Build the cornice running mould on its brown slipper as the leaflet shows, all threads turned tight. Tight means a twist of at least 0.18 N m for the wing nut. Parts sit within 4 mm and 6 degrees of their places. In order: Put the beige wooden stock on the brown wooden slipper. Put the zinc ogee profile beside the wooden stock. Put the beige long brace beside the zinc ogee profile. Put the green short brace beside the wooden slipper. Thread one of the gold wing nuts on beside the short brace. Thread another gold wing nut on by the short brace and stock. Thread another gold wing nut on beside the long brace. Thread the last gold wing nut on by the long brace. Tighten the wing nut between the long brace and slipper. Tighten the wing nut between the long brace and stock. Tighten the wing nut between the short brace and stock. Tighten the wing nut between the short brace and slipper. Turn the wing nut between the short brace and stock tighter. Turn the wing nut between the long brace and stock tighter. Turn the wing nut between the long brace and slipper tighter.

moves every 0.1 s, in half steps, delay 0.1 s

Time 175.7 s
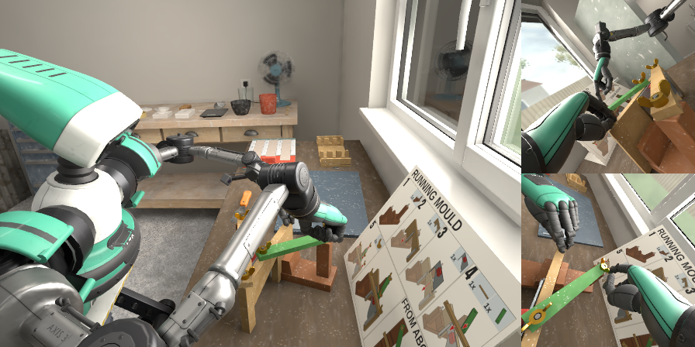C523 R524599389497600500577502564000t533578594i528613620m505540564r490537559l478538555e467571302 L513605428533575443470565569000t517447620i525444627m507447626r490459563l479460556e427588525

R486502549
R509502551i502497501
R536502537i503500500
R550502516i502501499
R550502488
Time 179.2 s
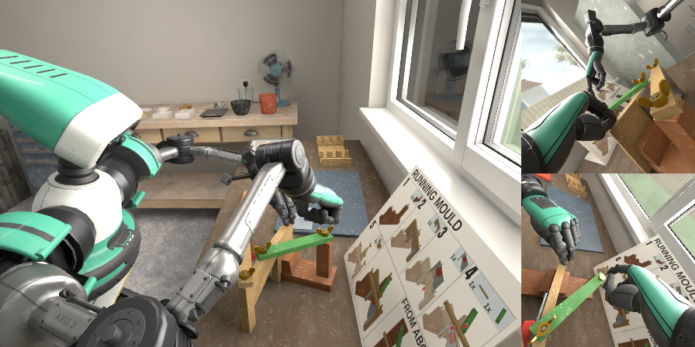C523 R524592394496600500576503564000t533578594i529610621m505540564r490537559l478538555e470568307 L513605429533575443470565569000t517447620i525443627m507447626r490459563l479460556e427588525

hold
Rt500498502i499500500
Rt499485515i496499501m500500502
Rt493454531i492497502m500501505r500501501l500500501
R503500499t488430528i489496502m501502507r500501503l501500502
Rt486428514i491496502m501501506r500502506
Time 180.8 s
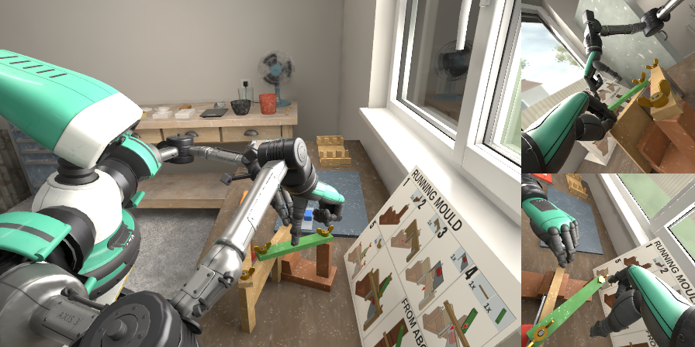C523 R525591396497600500575502566057t515496624i515592627m506544574r490540566l478539559e471567308 L513605428533575443470565569000t517447620i526444627m507448626r490459563l479460556e427588525

R531496539502486496500t500513500i500493499
R530498540500486496500t500513500i500490500
R528502535500488496500t500513500i500489500
R523508526502490496500t500511500i500488500
R515510516502494496500t500510500i500488500
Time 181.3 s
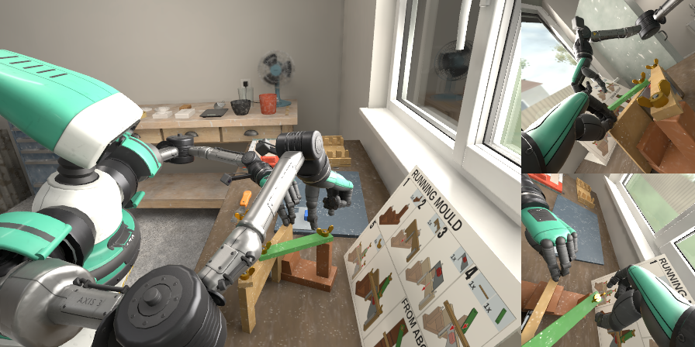C523 R532590406500600500567499574031t515515624i516580626m506544574r490540566l478539559e475567317 L513605428533575443470565569000t517447620i526444627m507448626r490459563l479460556e427588525

Rt500509500i500488500
R504502502t500509500i500494500
R503502499t500502500i499495500
Rt500503500
Rt500502499i500495499
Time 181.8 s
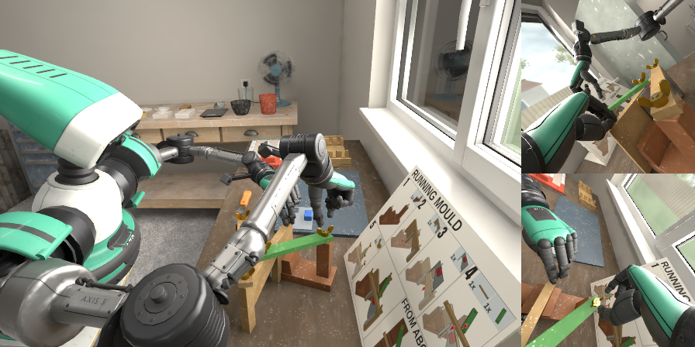C523 R533591407502600501565498576014t515526624i515567626m506544574r490540566l478539559e476568319 L513605428533575443470565569000t517447620i526444627m507448626r490459563l479460556e427588525

R503506499500496500500t500501500i500499500
R503512499500492500500t500501500
R504518500501490503500e499504497
R504520502501490503500t500501500e499502497
R502524501e498502495
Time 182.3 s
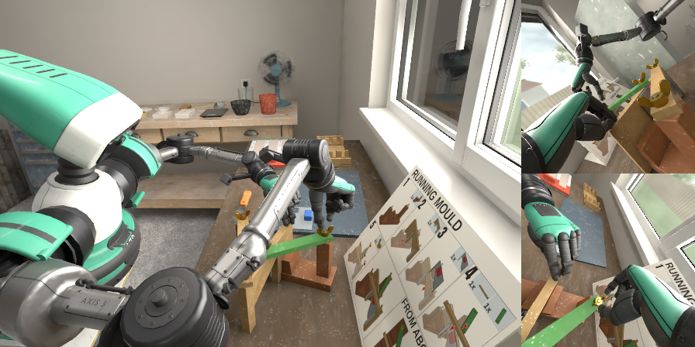C523 R534594407501600501560498580011t515528624i515565626m506544574r490540566l478539559e476569319 L513605428533575443470565569000t517447620i526444627m507448626r490459563l479460556e427588525

R503522499500496500500
R504514497
hold
hold
hold
R501506503502510501500
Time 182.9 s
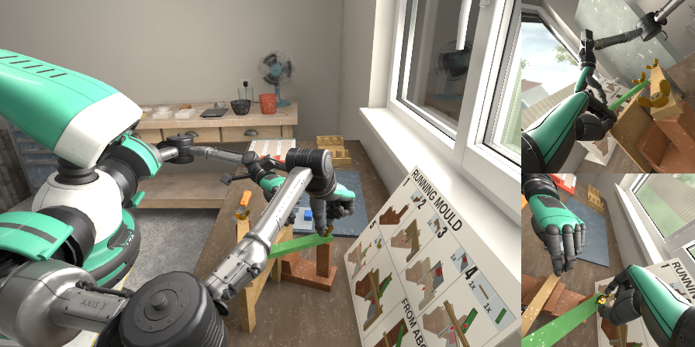C523 R534597407501600501559498581011t515528624i515565626m506544574r490540566l478539559e476570318 L513605428533575443470565569000t517447620i526444627m507448626r490459563l479460556e427588525

R501510503502520501500
R501508503502526501500
R504504502500532500500
R504504500500544500500
R503502499500556500500
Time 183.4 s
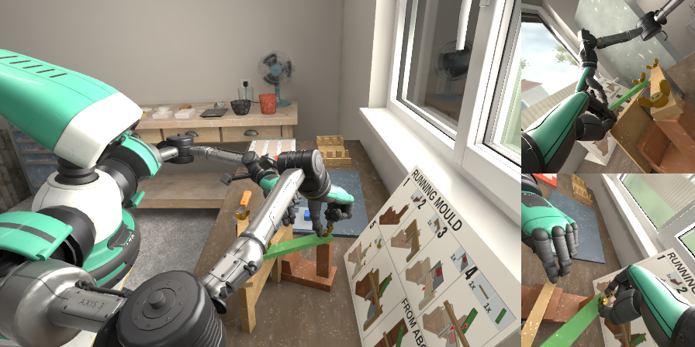C523 R533598407501600502573498569011t515528624i515565626m506544574r490540566l478539559e475569317 L513605428533575443470565569000t517447620i526444627m507448626r490459563l479460556e427588525

R503502499502562501500i500500499
R503502499501562503500
R504502500499562502500
R504500500500562500500t502501500
R503500499500562500500t502504500i500498500
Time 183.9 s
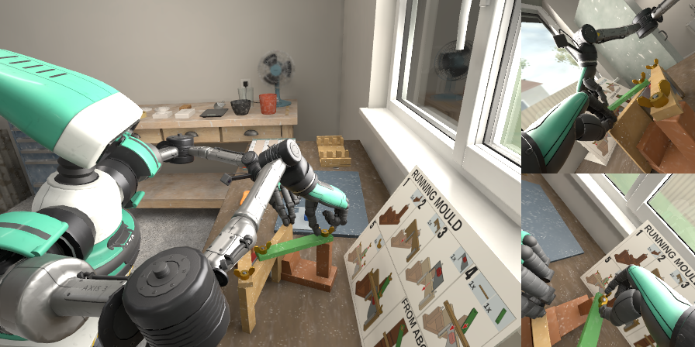C523 R534599407501600502599499516012t513527624i516565625m506544574r490540566l478539559e477563325 L513605428533575443470565569000t517447620i526444627m507448626r490459563l479460556e427588525

R503500499500562500500t503508498i500494498m500500497r500500498l501501498
R503500499499562502500t504512497i501490497r500500497
R504500497501564503500t504510498i500492498m500500497l501501497
R504500497500564500500m500500497r500500497
R504500497500558500500t506510498i499492498m500500497r500500497l500500498
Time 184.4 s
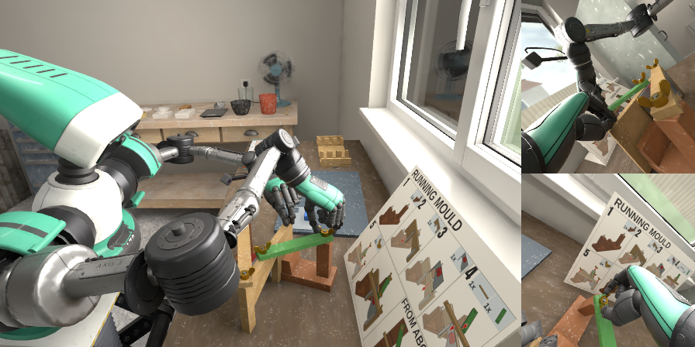C523 R534599407501600503594500466010t509529624i517564625m506544572r490540563l479540557e479560335 L513605428533575443470566569000t517447620i526444627m507447626r490459563l479460556e427588525

R502500496500538500500t508509498i500493498m500500497r500500497l500500498e500488538
Rt508507499i499495499m500500497r500500497l500500498
Rt509505500i499497499m500500497l500501498
Rt509505500i498498499r500501499
R501500498499498502500t509504500i499498499
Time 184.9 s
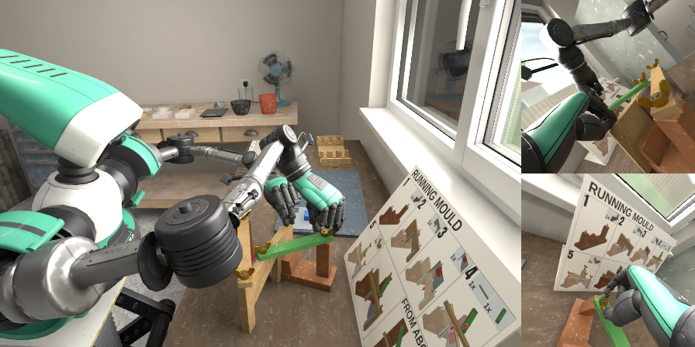C523 R534599407502600502581500442010t506528623i517563625m506544566r490540559l479540554e479558343 L513605428533575443470566569000t517447620i526444627m507447626r490459563l479460556e427588525

R501500498499474502500t509503500i499500500m500500502r500501501l500500501
R501500498499450502500t509500501i499503501m500500506r499500503l501499504
R501500498500436500500t507498501i498504501m500499507r500499504l500499503
R502500501500436500500t505498500i498504500m500499504r500500502
R502498501500454500500t503498500i498504500m500500502r500500502l500500502
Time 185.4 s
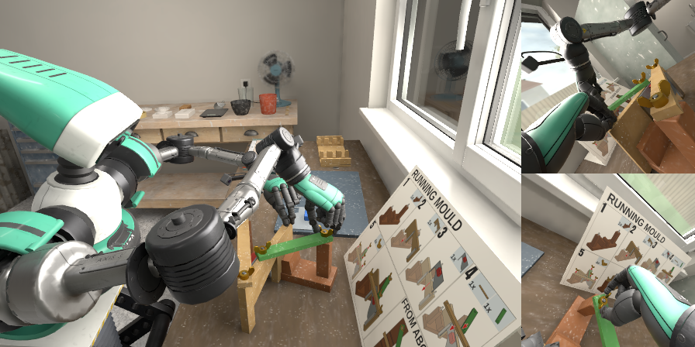C523 R534598407501600502595499468012t512527624i516566626m506544571r490541562l479540556e478558335 L513605428533575443470565569000t517447620i526444627m507448626r490459563l479460556e427588525

R502492501500476500500i500501500m500501502r500500502
R502484501500488500500
R502476501500492500500m500500501r500500502l500500501
R502474501
R504474502l500499501
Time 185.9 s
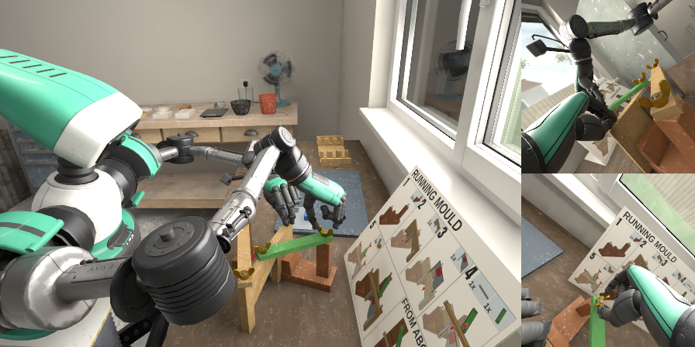C523 R533594407501600502600499493015t515525624i515569626m507544574r490541565l479540558e477558329 L513605428533575443470565569000t517447620i526444627m507448626r490459563l479460556e427588525

R504482502
hold
R503502499500498500500
hold
hold
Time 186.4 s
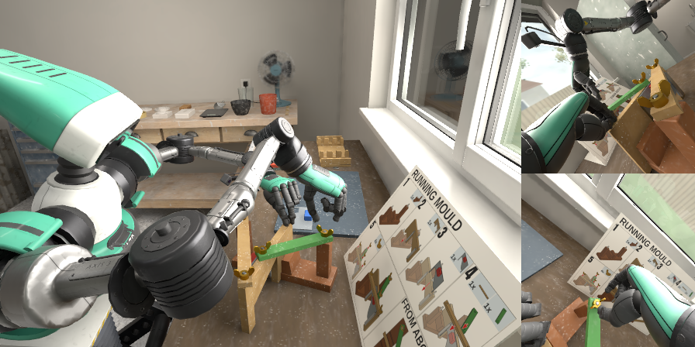C523 R534591407502600502600498493015t515525624i515568626m507543574r490541566l478539559e477557329 L513605428533575443470565569000t517447620i526444627m507448626r490459563l479460556e427588525

R495498497502494496500t500502500i500497500
R487496494502488490500t500503500i500495499
R478494490501482483500t501510498i501489497m500500498r500500498l501501498
R470496488500474480500t500501500i500497500m499500500r500500501l501500500
R464496488500470480500t500506499i500494499m500500499r500500499l500500499
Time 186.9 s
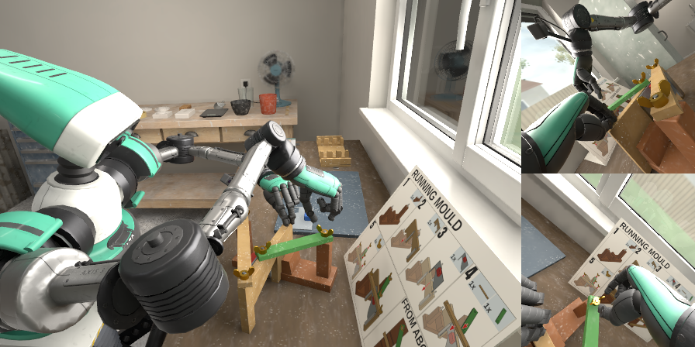C523 R531590406509600503600491501009t516529624i516563625m507543574r490541565l479539559e476557324 L513605428533575443470566569000t517447620i526444627m507448626r490459563l479460556e427588525

R462496487499468484500t499497501i499505501m500500501r500500501l500500501
R460496486495466487500m500500501l500500501
R461496484494464489500
R461496484493464490500
R460496486492464494500t500499500
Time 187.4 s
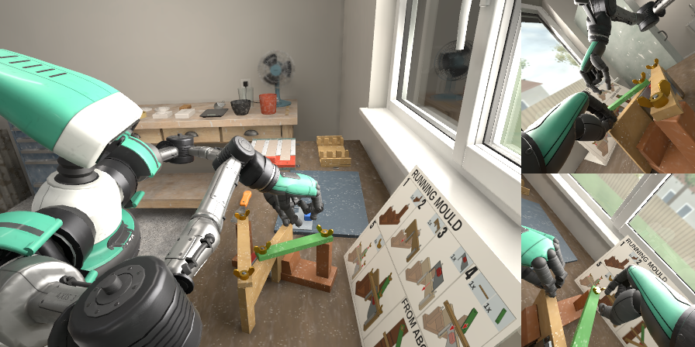C523 R521589402523597505592476531009t515529624i515564625m506543574r490541566l479539559e470559309 L513605428533575443470566569000t517447620i526444627m507448626r490459563l479460556e427588525

R458496485492464498500
R461498484492464503500
R463500485490464507500
R465500486490464511500
R467502485491466514500
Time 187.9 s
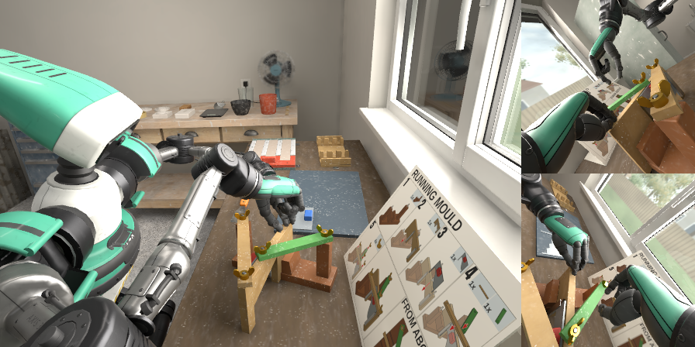C523 R510588399523597505576478561010t515529624i515565625m506543574r490541566l479539560e463561299 L513605428533575443470565569000t517447620i526444627m507448626r490459563l479460556e427588525

R469502486491468515500
R471506487492468518500
R475510488494470522500
R482516492495478520500
R489518495497486516500
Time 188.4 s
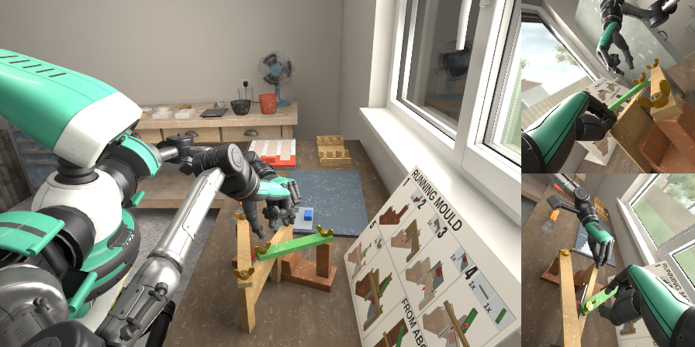C523 R500589395508600503557493582010t515529624i515565625m506543574r490541566l479539560e460563295 L513605428533575443470565569000t517447620i526444627m507448626r490459563l479460556e427588525

R495514497498492508500
hold
hold
R504500502499500502500
hold
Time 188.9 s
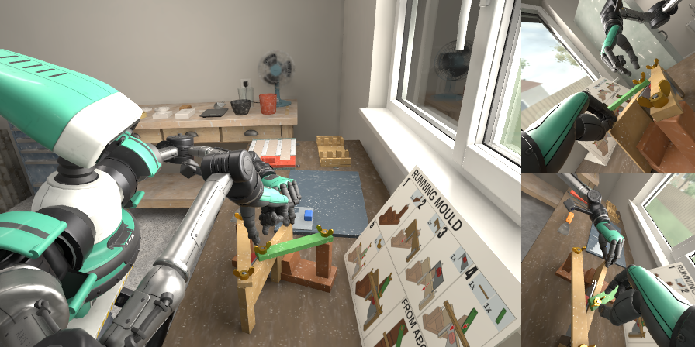C523 R498591394501600502551497586010t515529624i515565625m506543574r490541566l479539560e460565295 L513605428533575443470565569000t517447620i526444627m507448626r490459563l479460556e427588525

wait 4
R502500501
hold
hold
hold
R502508501500494500500
R504514502500488500500
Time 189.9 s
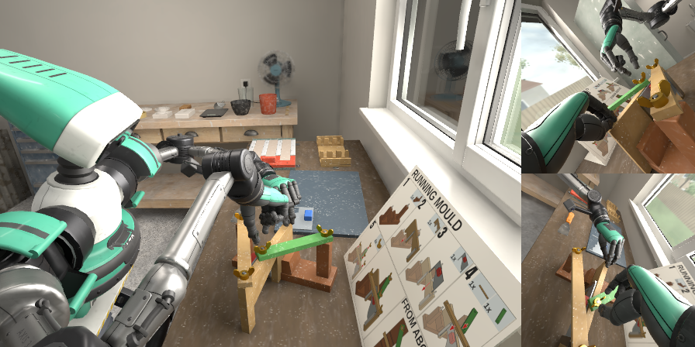C523 R498591394501600502551498586010t515529624i515565625m506543574r490541566l479539560e460565295 L513605428533575443470565569000t517447620i526444627m507448626r490459563l479460556e427588525

R504520502500484500500
R504524502500484500500
R504526502e504526500
R504526502502502501500e503526499
R502518501502524501500
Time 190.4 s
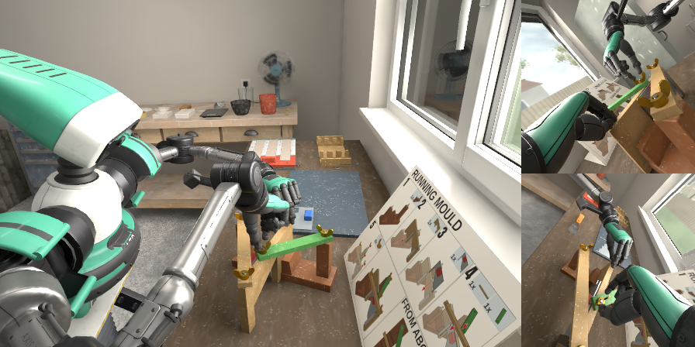C523 R498596395501600502541498591010t515529624i515565625m506543574r490541566l479539560e461569295 L513605428533575443470565569000t517447620i526444627m507448626r490459563l479460556e427588525

R503506499500548500500
R503502499499560502500
R502502501499562502500
R502502501500562500500
R502500501500564500500
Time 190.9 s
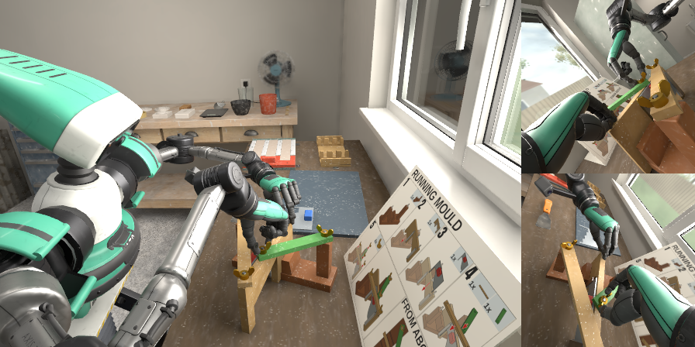C523 R498598395501600502577498564011t513528624i515565625m506543574r490541566l479539560e462566297 L513605428533575443470565569000t517447620i526444627m507448626r490459563l479460556e427588525

R502500501499564502500t503500500
R504502500499564502500
R504502500500564500500t504501500
R503500499500564500500t505501501e526470549
R503500499499564502500t504502500
